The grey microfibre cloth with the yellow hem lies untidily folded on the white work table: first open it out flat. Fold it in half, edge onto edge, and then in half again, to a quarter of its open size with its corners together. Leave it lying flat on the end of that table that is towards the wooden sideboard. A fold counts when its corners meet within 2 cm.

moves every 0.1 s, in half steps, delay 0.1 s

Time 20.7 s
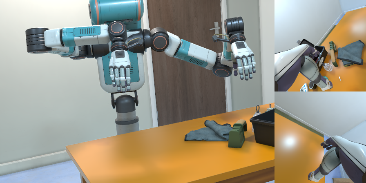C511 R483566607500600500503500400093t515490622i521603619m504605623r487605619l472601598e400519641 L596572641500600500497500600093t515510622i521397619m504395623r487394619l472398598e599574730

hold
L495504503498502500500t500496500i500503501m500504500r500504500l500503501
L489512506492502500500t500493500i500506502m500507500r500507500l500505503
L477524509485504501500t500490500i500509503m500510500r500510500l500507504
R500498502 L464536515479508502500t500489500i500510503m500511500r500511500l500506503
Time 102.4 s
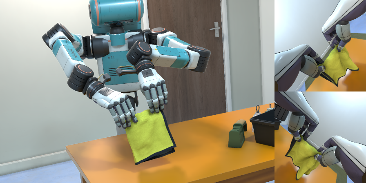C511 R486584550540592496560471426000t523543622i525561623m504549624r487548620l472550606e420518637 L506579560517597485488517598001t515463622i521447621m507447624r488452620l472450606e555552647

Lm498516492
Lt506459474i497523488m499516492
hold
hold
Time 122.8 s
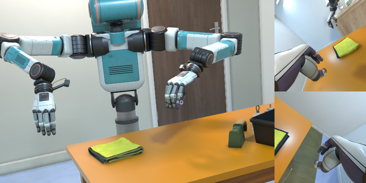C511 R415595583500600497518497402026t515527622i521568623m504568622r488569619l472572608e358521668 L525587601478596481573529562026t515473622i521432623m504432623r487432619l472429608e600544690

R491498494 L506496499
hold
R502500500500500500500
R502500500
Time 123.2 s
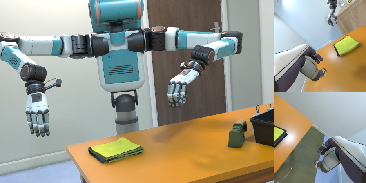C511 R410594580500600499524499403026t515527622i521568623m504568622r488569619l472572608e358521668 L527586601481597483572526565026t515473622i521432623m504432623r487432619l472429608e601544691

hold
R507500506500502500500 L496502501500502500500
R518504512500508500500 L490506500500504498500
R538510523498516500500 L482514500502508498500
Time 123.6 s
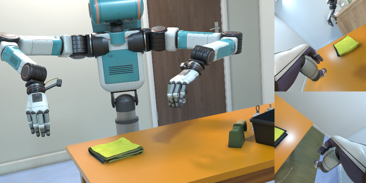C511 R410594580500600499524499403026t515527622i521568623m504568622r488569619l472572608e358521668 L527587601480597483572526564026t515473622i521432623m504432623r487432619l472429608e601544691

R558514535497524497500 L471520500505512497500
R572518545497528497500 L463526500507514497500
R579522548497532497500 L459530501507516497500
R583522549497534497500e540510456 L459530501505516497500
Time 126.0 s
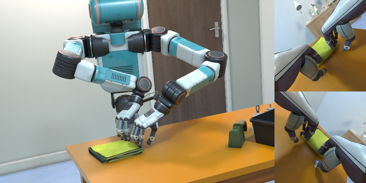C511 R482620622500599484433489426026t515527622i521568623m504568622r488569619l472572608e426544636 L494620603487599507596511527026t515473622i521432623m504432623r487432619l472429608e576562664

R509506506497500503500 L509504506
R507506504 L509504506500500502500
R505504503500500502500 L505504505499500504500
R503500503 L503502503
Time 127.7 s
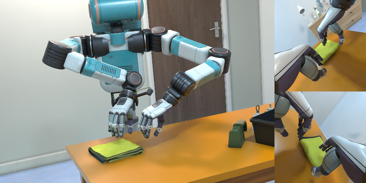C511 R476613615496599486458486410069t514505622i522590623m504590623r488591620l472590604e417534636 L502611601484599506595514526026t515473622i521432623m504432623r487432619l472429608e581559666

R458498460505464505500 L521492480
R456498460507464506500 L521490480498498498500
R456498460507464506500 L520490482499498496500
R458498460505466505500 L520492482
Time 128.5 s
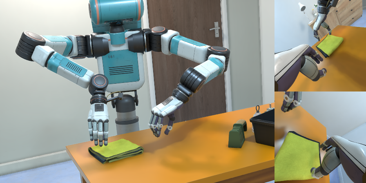C511 R456613597493599492513493401074t515503622i522592622m504592623r488593620l472592603e390523643 L511608592487599506596511527026t515473622i521432623m504432623r487432619l472429608e579557664

R460500460507466508500e452516522 L522492482e496488491
R463502465505468505500e465508519 L518490483500500498500
R467506472503472505500e477510513 L515492487
R480520481502482502500 L510498492500500498500
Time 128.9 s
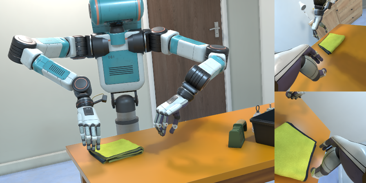C511 R448614589490599495538499407074t515503622i522592622m504592623r488593620l472592603e380526648 L516607588488599506596509527026t515473622i521432623m504432623r487432619l472429608e578555662

R492526490502492500500 L505496495
R498532500
R502532502
R502526502498500500500
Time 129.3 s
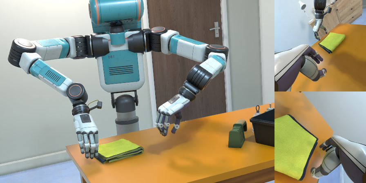C511 R446620587489599495543500410074t515503622i522592622m504592623r488593620l472592603e379530649 L517606587489599506596509527026t515473622i521432623m504432623r487432619l472429608e577555661

R502514500 L500500500
hold
R500500502
R500500502
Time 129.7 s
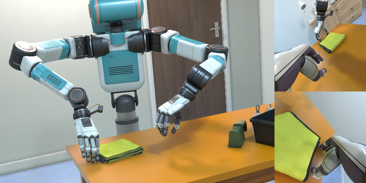C511 R446623587489599494544500410074t515503622i522592622m504592623r488593620l472592603e379533648 L517606587489599506596509527026t515473622i521432623m504432623r487432619l472429608e577555661

hold
hold
R502502502500502500500
R503504507500506500500
R504504509500506500500
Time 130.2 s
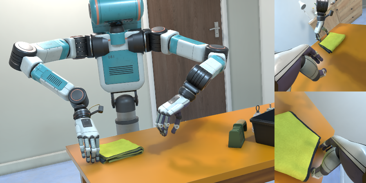C511 R446623587489599494542500409074t515503622i522592622m504592623r488593620l472592603e379533648 L517606587489599506596509527026t515473622i521432623m504432623r487432619l472429608e577555661

R507502508500506500500
R508498508t501499500
R508494508
R507492506
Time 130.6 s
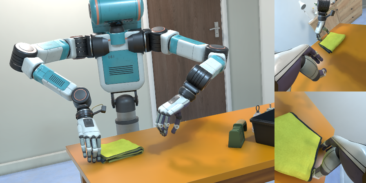C511 R448623589489599495539500408074t514503622i522592622m504592623r488593620l472592603e380534648 L517606587489599506596509527026t515473622i521432623m504432623r487432619l472429608e577555661

R507490504
R509490506
R509492506
R509494506
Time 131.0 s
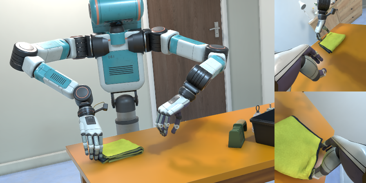C511 R449622590489599495539500408075t515502622i522592622m504592623r488593620l472592603e380533647 L517606587489599506596509527026t515473622i521432623m504432623r487432619l472429608e577555661

R509494506
R509496506
R507498506
R503498503
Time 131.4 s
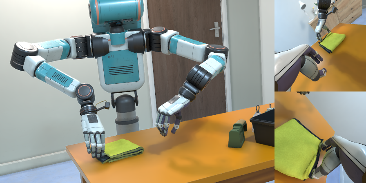C511 R451621591489599495539500408075t515502622i522592622m504592623r488593620l472592603e381533647 L517606587489599506596509527026t515473622i521432623m504432623r487432619l472429608e577555661

hold
hold
hold
R494498501496498499500t500504500i499497501m500497500r500497500l500497501 L490498500498500498500t500504500i500496500m500496500r500496500l500497500
R487496501493496496500t500507500i499493501m500493500r500494500l500494502 L476496497499498494500t500507500i500493500m500493500r500493500l500494499
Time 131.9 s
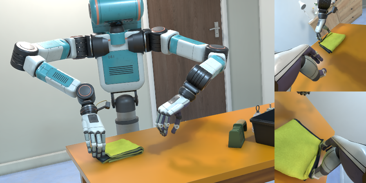C511 R452621591489599494539499408075t515502622i522592622m504592623r488593620l472592603e381533647 L517606587489599506596509527026t515473622i521432623m504432623r487432619l472429608e577555661

R479494502488492491500t500510500i500490501m500490500r500491500l500492503 L458494495501498488500
R473492500485488486500t500510500i500489500m500489500r500489500l500493502 L444494492499496485500
R473492502485484484500t500508500i500490500m500489500r500489500l500493502 L437494490500496484500
R476494507485480484500t500506500i500491500m500495500r500490500l500492502e442536549 L437496490501496484500
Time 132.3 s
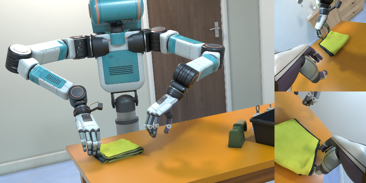C511 R447619591497599484545487412053t515513622i521581623m504581623r488582620l472584606e373535652 L507606585498600506596500530040t515480622i521425623m504425623r487425619l473423607e573553657

R483496513487476485500t500505500i500496500m500495500r500495500l500493501e446538550 L439498491501496484500
R486496515491474484500t500505500i500496500m500496500r500496500l500497501e455534547 L442500493499496485500
R490494516493472484500t500502499i500494499m500496499r500496500l500496500e462524543 L444500494499496485500
R490496518491472484500t501518495i500486498m500492498r500499500l500499500e469514536 L444502494501496486500
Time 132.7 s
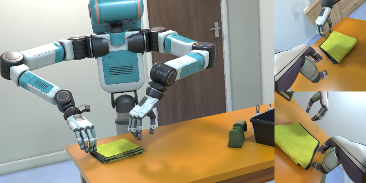C511 R444618593513597477559474423040t515519622i521574623m504575623r488574620l472577607e362543662 L494606583510599507594488532040t515480622i521425623m504425623r487425619l473423607e563550650

R490496518491472484500t500498500i500501500m500499500e477508528 L444504494501496486500
R490498518493470484500t500499501i500504501e483500521 L444502494501496488500
R490496516493470484500 L444502494501496488500
R492494517491472484500 L442500493499496485500
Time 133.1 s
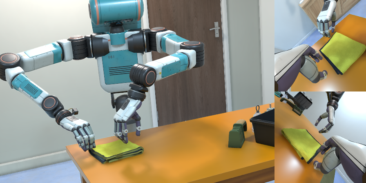C511 R442618597530592476571462440035t515522622i521572623m504572623r488574620l472575607e357545669 L482606582520598509591478535040t515480622i521425623m504425623r487425619l473423607e550547644

R492496517491472486500 L444502494501496486500
R490498516491470486500 L444502494501498486500e428486484
R490498516493470484500 L444502494501498486500e423484487
R492496517493472484500 L444502492501496488500
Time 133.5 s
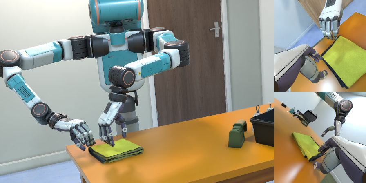C511 R441617601545587478577450460036t515522622i521573623m504573623r488574620l472575607e356542669 L470607580531595510587468537040t515480622i521425623m504425623r487425619l473423607e535545640

R492496517493472486500 L446502494501496488500
R493498515495474487500 L450502495499498487500
R495498511496480489500 L462500496498498489500
R498498508497488493500 L478500497499498494500
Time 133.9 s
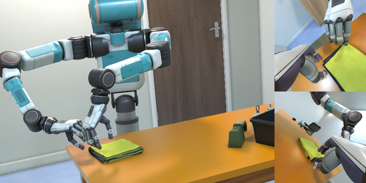C511 R439616604558580484577440478036t515522622i521573623m504573623r488574620l472575607e358543667 L458608579539591512583459539040t515480622i521425623m504425623r487425619l473423607e517544639

R501498504498494498500 L490500500
L498500502500500500500
hold
L500498500
hold
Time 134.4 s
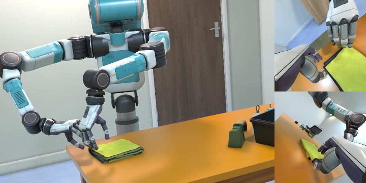C511 R439616605560579486577438482036t515522622i521573623m504573623r488574620l472575607e359543666 L456608578541590512582458539040t515480622i521425623m504425623r487425619l473423607e511544640

Rt500502500i500495500m500498500r500497500l500495500
R502500500500504500500t500505500m500495500r500495500
R506502499500508502500t501511497i500491498m500497499
R511504498501516504500t500501500i500499500m500499500r500498500
R515506497501522504500t500501500i500499500m500499500r500499500
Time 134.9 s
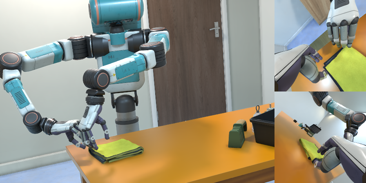C511 R440616605559579484576439480027t515526622i521567623m504569623r488570620l472571607e358544667 L456608578541591512582458539040t515480622i521425623m504425623r487425619l473423607e511544640

R515510497501522504500t501511497i500495499m500496499
R513512499501520504500t500499501i500501500m500499500
R508512500501514504500t499498501
R504512501500508502500
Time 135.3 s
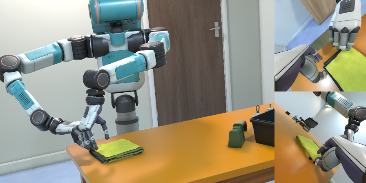C511 R443619604553581476574442467017t516533620i521563622m504567622r488569620l472571607e356547670 L456608578541591512582458539040t515480622i521425623m504425623r487425619l473423607e511543640

R502510500
R500508500
hold
hold
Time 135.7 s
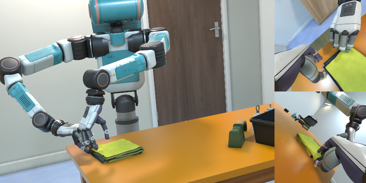C511 R443621603551582474573442464025t515528622i521568623m504568623r488569620l472571607e356549671 L456608578541591512582458539040t515480622i521425623m504425623r487425619l473423607e511543640

hold
Rt500503500i500495499m500497500r500496500l500495500
Rt500505500i500494499m500496500r500494500l501493500
R500502502m500496500r500494500l501493500
Rt500505500m500496500r500494500
Rt500504500m500496500r500494500l500497500
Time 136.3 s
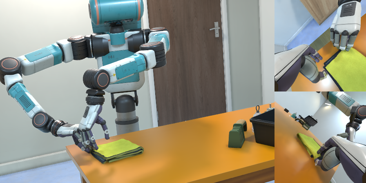C511 R443621604551582474574442464016t515532622i521562622m504564623r488563620l473564607e356550671 L456608578541591512582458539040t515480622i521425623m504425623r487425619l473423607e511544640

R502498500t500504500m500496500r500494500l500497500
Rt500504500m500496500r500494500
Rt500504500m500496500r500494500
Rt500504500m500496500r500494500l500498500
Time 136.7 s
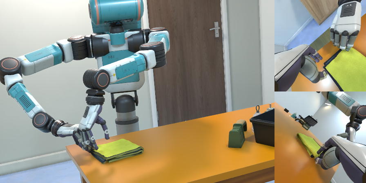C511 R443621604552582474574442464009t515537622i521562622m504560623r488556620l473560607e356550671 L456608578541591512582458539040t515480622i521425623m504425623r487425619l473423607e511543640

Rt500505500m500495500r500494500
Rt500505500i500504501m500495500r500495500
Rt500505500m500495500l500498500
Rt500505500m500495500
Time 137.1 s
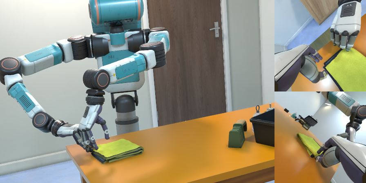C511 R444621604552582474574442464002t515541622i521564623m504554623r488549620l473559607e356550671 L456608578541591512582458539040t515480622i521425623m504425623r487425619l473423607e511543640

Rt500505500m500495500l500498500
Ri500499500r500501500l500498500
Rt501516492i500489498m500495497r500503500l500496500
Rt504530482i499480495m501491495l500496499
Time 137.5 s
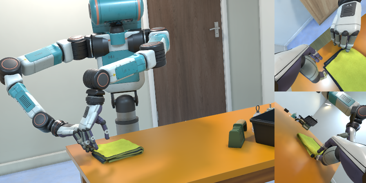C511 R443621604552582474574442464000t516545623i521565623m504551624r488548620l472556607e356550671 L456608578541591512582458539040t515480622i521425623m504425623r487425619l473423607e511543640

Rt506537473i499475492m501487493
Rm501489494
R500500500
R500502500t505533476m500494497r500498500l500499500
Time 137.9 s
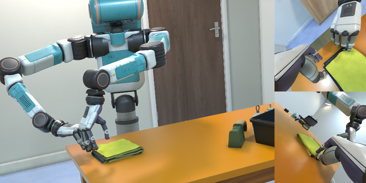C511 R443621604552582474573442464000t516553619i526561623m505543619r488551620l472553606e356550671 L456608578541591512582458539040t515480622i521425623m504425623r487425619l473423607e511543640

Rt506531478i493477491m500493497r500497500l500497500
R500502502e503494495
Rt506528479e503494495
R500500500i494476491
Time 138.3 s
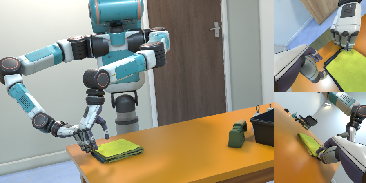C511 R443622604552582474574442464000t515557618i526560622m505543620r488548620l472550606e357549670 L456608578541591512582458539040t515480622i521425623m504425623r487425619l473423607e511543640

R500502500
Rt507528479
R500500500
R500500500
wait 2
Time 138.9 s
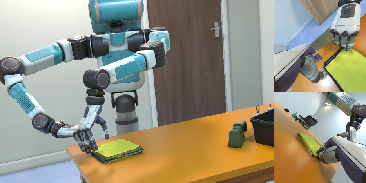C511 R443622603552582474574442464000t513557618i523560622m505543620r488548620l472550606e357549670 L456608578541591512582458539040t515480622i521425623m504425623r487425619l473423607e511543640

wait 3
R503496503
R505490503
R509480506
R512474509
R512472511
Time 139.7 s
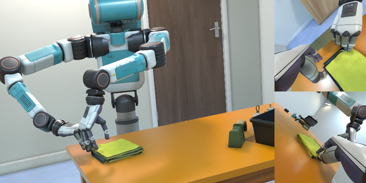C511 R445620604552582474574442464000t513557618i523560622m505543620r488548620l472550606e356549670 L456608578541591512582458539040t515480622i521425623m504425623r487425619l473423607e511543640

R512472511
R511478506
R507486504
R503494503
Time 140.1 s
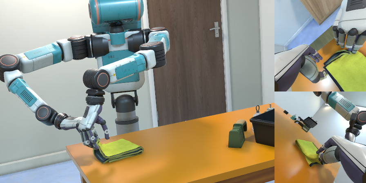C511 R447615606551582474574442464000t513557618i523560622m505543620r488548620l472550606e355546672 L456608579541591512582458539040t515480622i521425623m504425623r487425619l473423607e511543640

hold
hold
R500498502 L500510502500498500500
R497498505 L502522502500496500500
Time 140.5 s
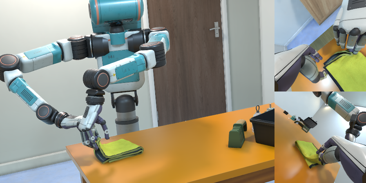C511 R448614606552582474574442464000t513557618i523560622m505543620r488548620l472550606e355546672 L456608578541591512582458540040t515480622i521425623m504425623r487425619l473423607e511543640

R496500507 L501534504502496500500
R496500507 L501540504502494500500
R496500507 L501540504502494500500
R496498507 L503536505500496500500
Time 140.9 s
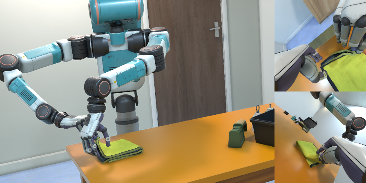C511 R447614608551582474573442464000t513557618i523560622m505543620r488548620l472550606e354546673 L456616579540590515580457542040t515480622i521425623m504425623r487425619l473423607e510547640

L503524505500498502500
L507514506
L509506506
L509502506
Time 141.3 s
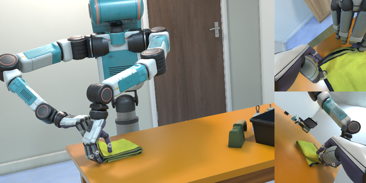C511 R446614608552582474574442464000t513557618i523560622m505543620r488548620l472550606e353546674 L458621580539591516580458543040t515480622i521425623m504425623r487425619l473423607e511551641

L508500508
L511498506
L509496504
L505492503
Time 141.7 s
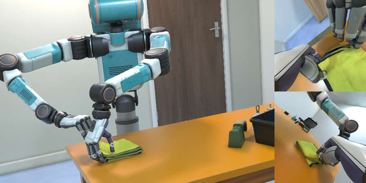C511 R446614608552582474574442464000t513557618i523560622m505543620r488548620l472550606e354546674 L460621582539591516580458543040t515480622i521425623m504425623r487425619l473423607e515551640

L503492503
L503494503
hold
hold
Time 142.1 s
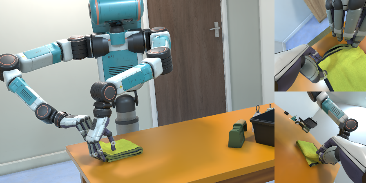C511 R446614608552582474574442464000t513557618i523560622m505543620r488548620l472550606e354546674 L460620582539591516580458543040t515480622i521425623m504425623r487425619l473423607e517550640

hold
L502498502498500502500
L503496503497500505500
L505496503494500511500e537510500
L505496503493500515500
